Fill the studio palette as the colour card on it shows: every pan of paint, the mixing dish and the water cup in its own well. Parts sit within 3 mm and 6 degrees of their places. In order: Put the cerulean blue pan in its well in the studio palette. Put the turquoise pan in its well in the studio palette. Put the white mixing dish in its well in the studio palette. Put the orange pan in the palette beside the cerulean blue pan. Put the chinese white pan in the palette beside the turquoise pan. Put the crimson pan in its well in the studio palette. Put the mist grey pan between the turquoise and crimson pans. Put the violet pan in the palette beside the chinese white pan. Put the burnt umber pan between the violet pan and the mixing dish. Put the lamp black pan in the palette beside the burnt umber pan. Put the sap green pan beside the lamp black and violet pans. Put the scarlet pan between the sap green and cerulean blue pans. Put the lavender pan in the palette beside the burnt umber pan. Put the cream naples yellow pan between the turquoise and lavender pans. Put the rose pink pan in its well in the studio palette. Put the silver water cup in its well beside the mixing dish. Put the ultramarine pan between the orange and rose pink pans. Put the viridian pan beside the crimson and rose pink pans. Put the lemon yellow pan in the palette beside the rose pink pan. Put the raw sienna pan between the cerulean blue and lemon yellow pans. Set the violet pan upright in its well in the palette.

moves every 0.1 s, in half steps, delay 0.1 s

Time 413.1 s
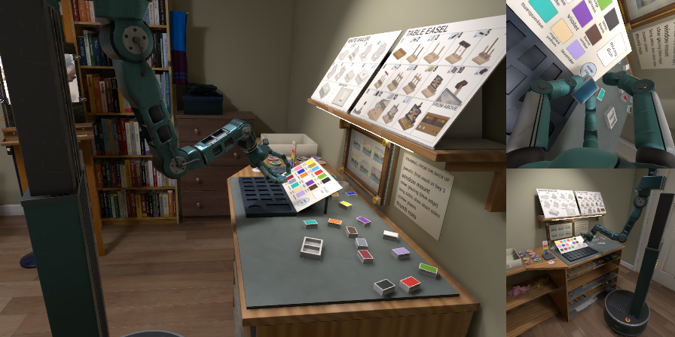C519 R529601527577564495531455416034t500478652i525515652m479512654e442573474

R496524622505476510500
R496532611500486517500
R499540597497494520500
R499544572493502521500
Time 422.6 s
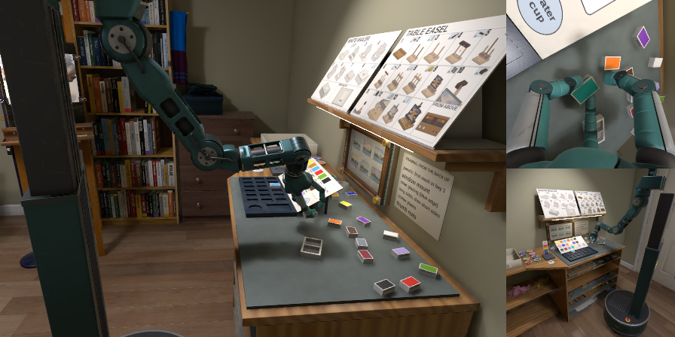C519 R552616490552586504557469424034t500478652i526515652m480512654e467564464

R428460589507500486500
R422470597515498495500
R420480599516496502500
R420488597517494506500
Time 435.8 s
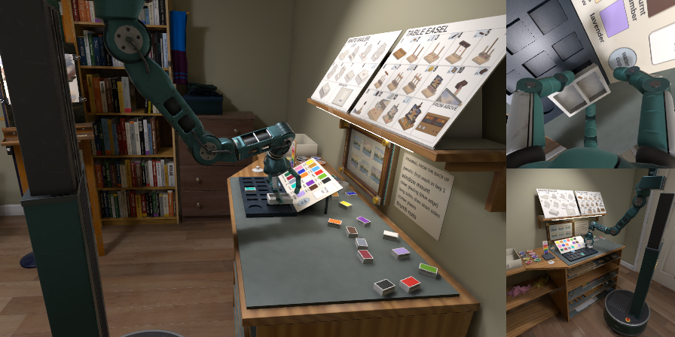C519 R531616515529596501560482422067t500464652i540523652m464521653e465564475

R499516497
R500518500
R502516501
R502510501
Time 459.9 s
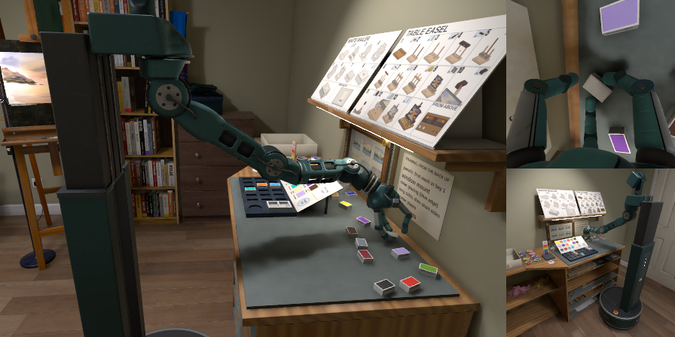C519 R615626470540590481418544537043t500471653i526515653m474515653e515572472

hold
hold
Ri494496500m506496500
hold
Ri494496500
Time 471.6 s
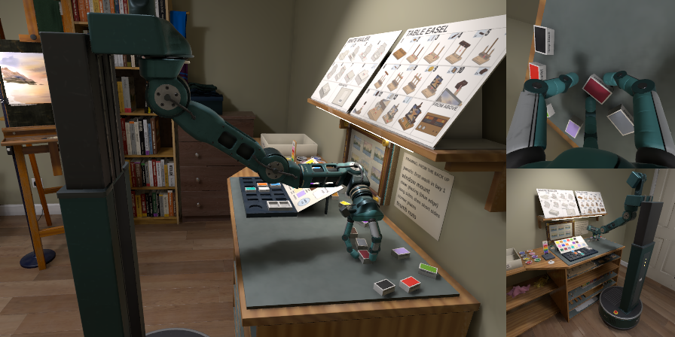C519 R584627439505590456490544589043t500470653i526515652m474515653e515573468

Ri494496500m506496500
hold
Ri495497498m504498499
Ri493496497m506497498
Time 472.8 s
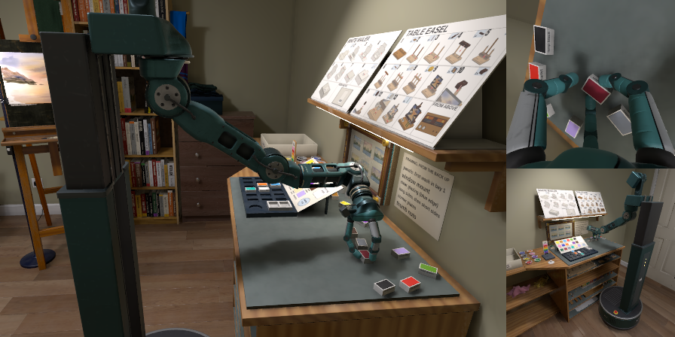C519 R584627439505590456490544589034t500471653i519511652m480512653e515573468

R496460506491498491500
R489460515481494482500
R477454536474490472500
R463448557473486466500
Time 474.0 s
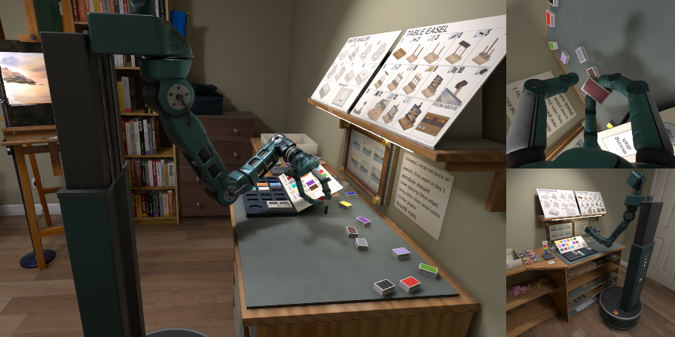C519 R557602483555573460480558579034t500471653i519511652m480512653e478598481

R433494611514468505500
R433496609513466507500
R431498609511464509500
R431498609509464509500
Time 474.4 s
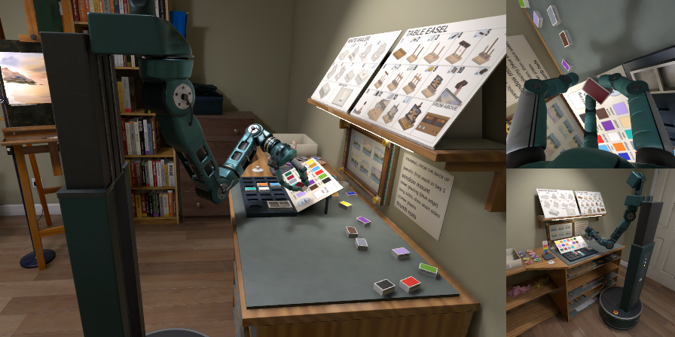C519 R542601507559579481459550576034t500471653i519511652m480512653e470600486

R431500609509462509500
R429502609509462509500
R429506607506460506500
R431508607502458506500
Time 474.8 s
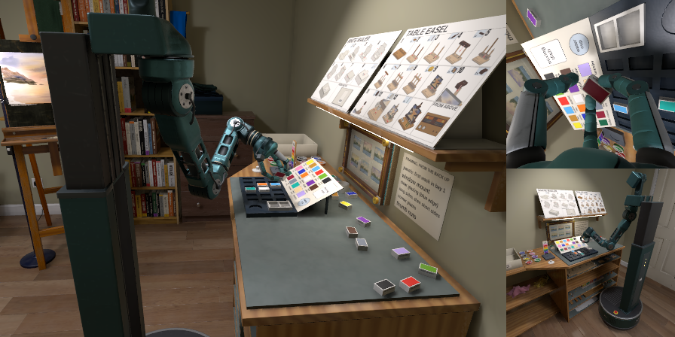C519 R527601532557582502436542564034t500471653i519511652m480512653e463599491

R431512605500456506500
R429516605496456506500
R429526605486454503500
R434534601476452500500
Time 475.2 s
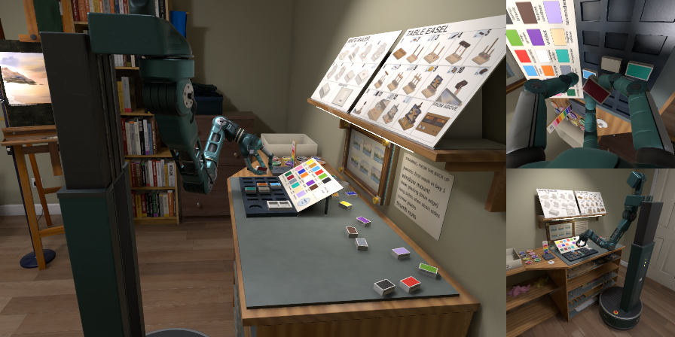C519 R511605555550585517417541538034t500471653i519511652m480512653e456597496

R443544586466454495500
R457546567458458493500
R475540540462470493500
R489526517472482496500
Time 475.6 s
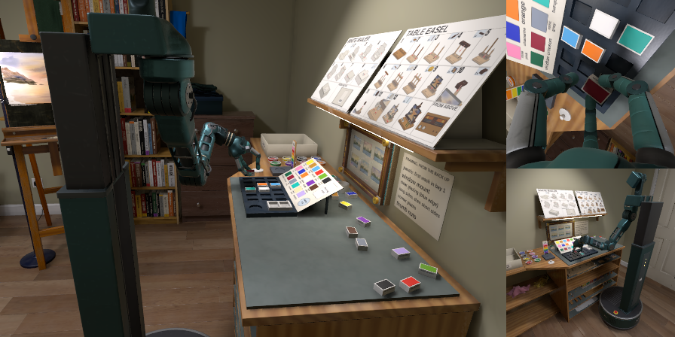C519 R500614572549587509413549498034t500471653i519511652m480512653e451594503

R498514506486492497500
R500504500
hold
hold
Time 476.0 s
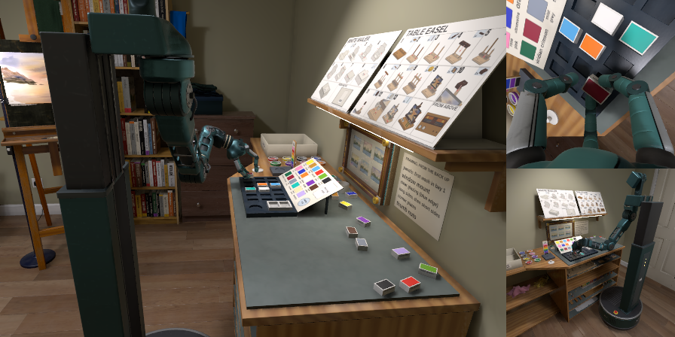C519 R499617573550586503414550489034t500471653i519511652m480512653e450592506

R502502498508500503500
R502506496516500503500
R502508494520500502500
R502508496518500501500
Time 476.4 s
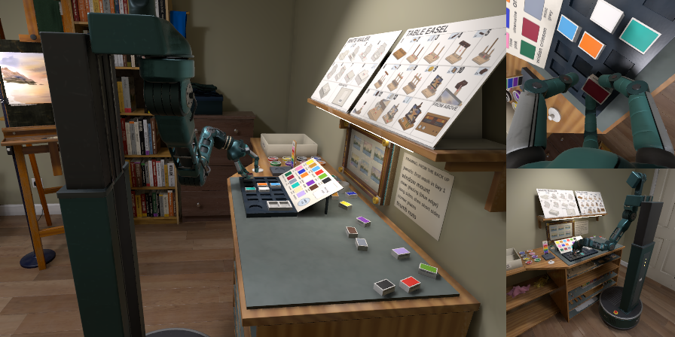C519 R499617573549587510414550493034t500471653i519511652m480512653e450594503

R502512498512500501500
R500516500
R500518500
R500516500
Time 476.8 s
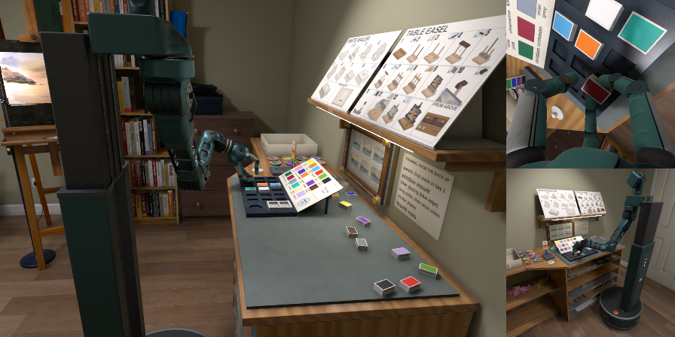C519 R500620573549586516413550497034t500471653i519511652m480512653e450596499

R500510500
R500506500
R498504498498500502500
R498504498494500504500
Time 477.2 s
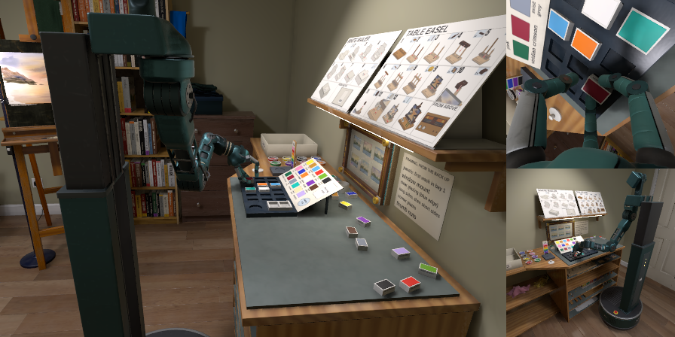C519 R500622573549586516413550496034t500471653i519511652m480512653e450596499

R502502502489500507500
R504500504487500509500
R502500502491500507500
hold
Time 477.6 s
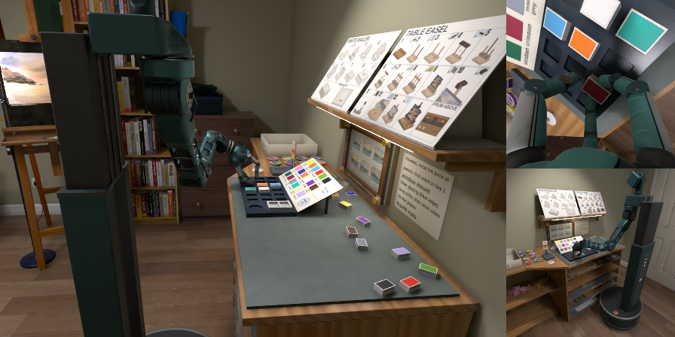C519 R500623573544589510411545493034t500471653i519511652m480512653e451595502

hold
Ri504503500m498501500
Ri505503500m496502500
Ri505503499m495503500
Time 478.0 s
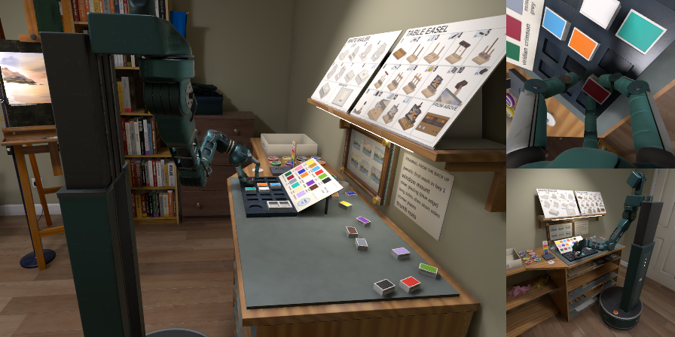C519 R500623573543590509411544493036t500471653i521512652m479512653e452594502

Ri504502500
Ri501500500m499500500
Rm501499500
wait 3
R500484500504502500500i501501501m498501500
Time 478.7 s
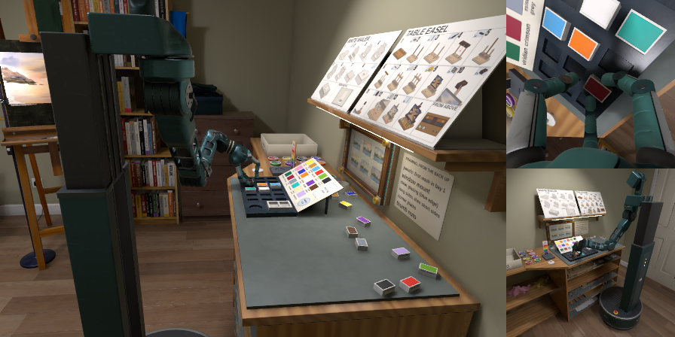C519 R500623573543590509411544493040t500470653i524514652m476514653e452594502

R502468498508506501500
R504468496520512502500
R507476493532520501500
R509478487540528501500
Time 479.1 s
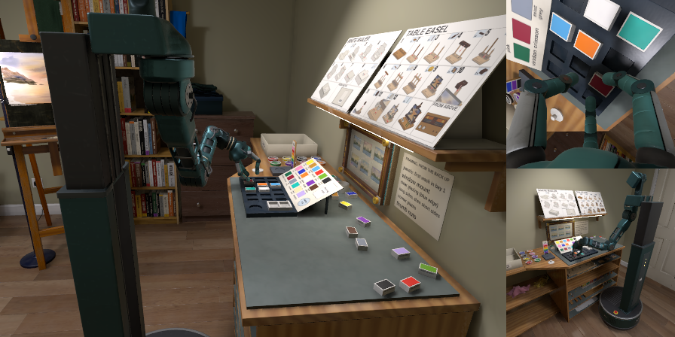C519 R500618573543589514410544500042t500470653i525515653m475515653e452594502

R513476483544532502500
R520476480550536502500
R524474476554538502500
R528474470554542504500
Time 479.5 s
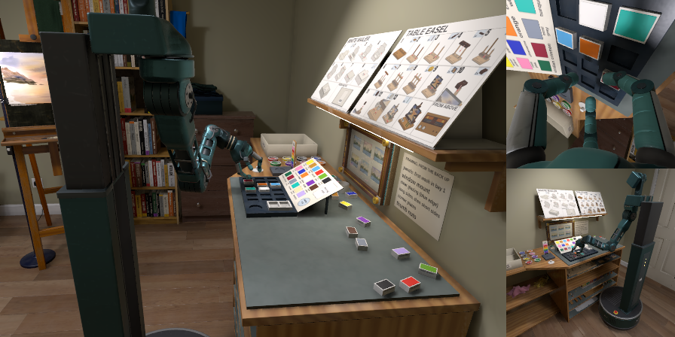C519 R503613570548582532414537535043t500470653i525515653m474515653e452598497

R533476465554544504500
R537478461554544502500
R540478457554544502500
R542480453554544504500
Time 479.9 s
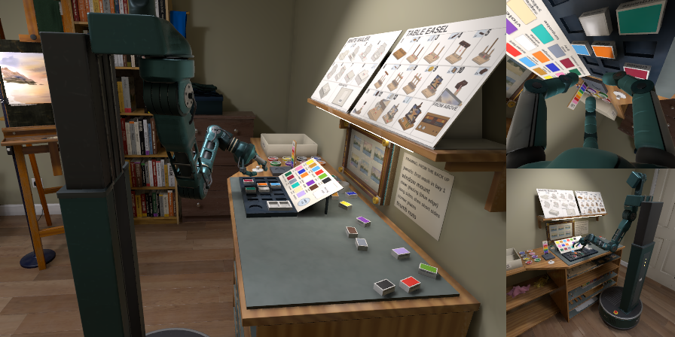C519 R510607563559566546430512571043t500470653i525515653m474515653e453601491

R544482451554544504500
R548484448554546502500
R550484446554546502500
R551488442554546502500
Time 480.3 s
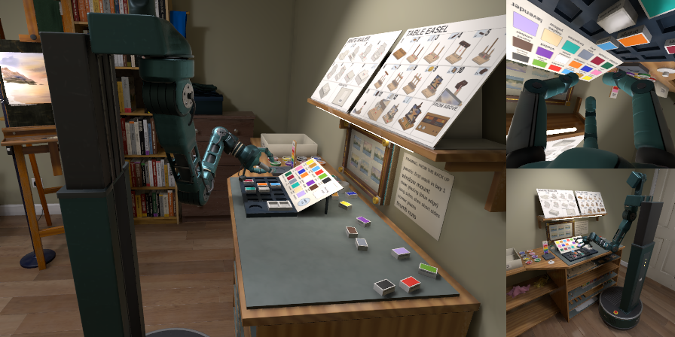C519 R520603552573548548458478588043t500470653i525515653m474515653e455603485

R551488440552546502500
R553490438552546502500
R553490438554546502500
R553492436554546502500
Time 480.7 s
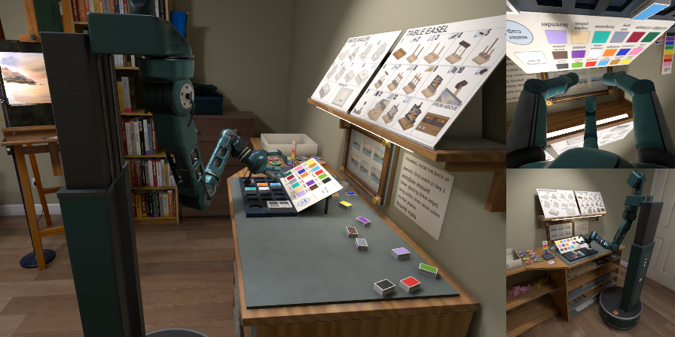C519 R532600539587532536488442581043t500470653i525515653m474515653e457604480

R553494434552546502500
R553496434552546502500
R549498438548544502500
R529498460530528500500
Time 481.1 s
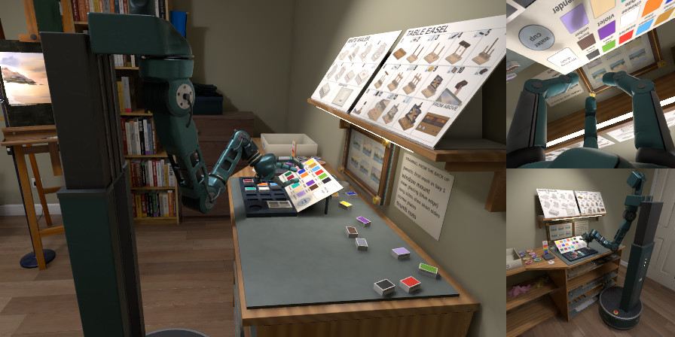C519 R544598524596523515512415551043t500470653i525515653m474515653e461605477

R509500487
hold
hold
hold
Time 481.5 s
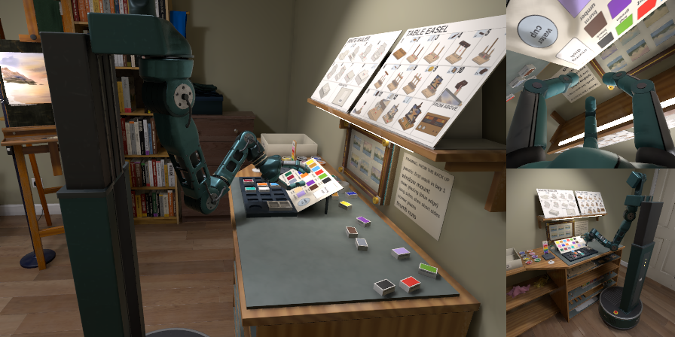C519 R548598519597522506518409538043t500470653i525515653m474515653e462604477

R522500472520522500500
R543500445542542499500
R551502434550548500500
R549504434550548500500
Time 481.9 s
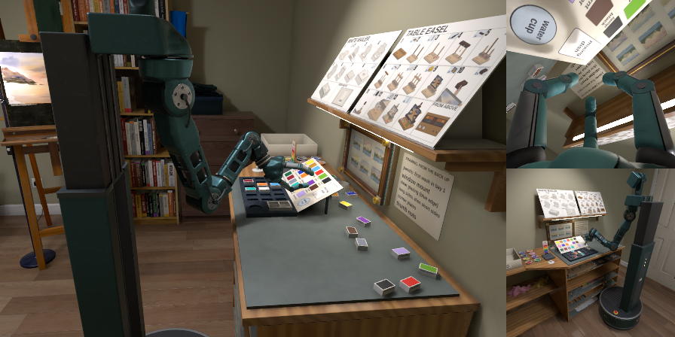C519 R552598513597522494522405520043t500470653i525515653m474515653e465604477

R547504434550550498500
R547506434550550496500
R545508435548550496500
R543510437546552496500
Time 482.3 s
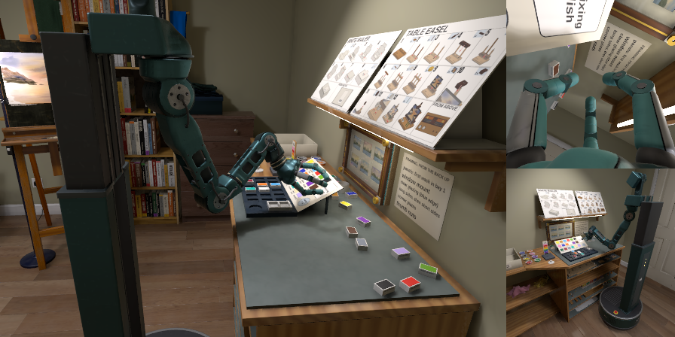C519 R563599498591527468520405475043t500470653i525515653m474515653e471602476

R541510439546552496500
R539512439546552496500
R539514441545554494500
R537514445543554493500
